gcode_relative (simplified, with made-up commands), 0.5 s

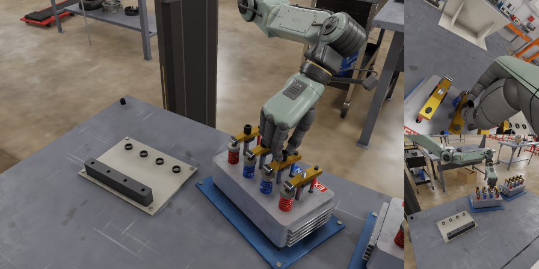R 775 -241 198, -1 -3 -100, 7 -100 3, 4, tips 19 39 149, 22 71 150, 8 54 84, -13 51 74. Base. Camera 1205 -687 703, -69 39 -61, 50 87 -1

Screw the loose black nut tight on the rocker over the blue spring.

G91 G1 X0.0 Y0.0 Z0.0 A0.0 B0.0 C0.0 S3.4
M100 (thumb) -15.3 2.5 0.2
M100 (index) 14.0 -2.9 0.0
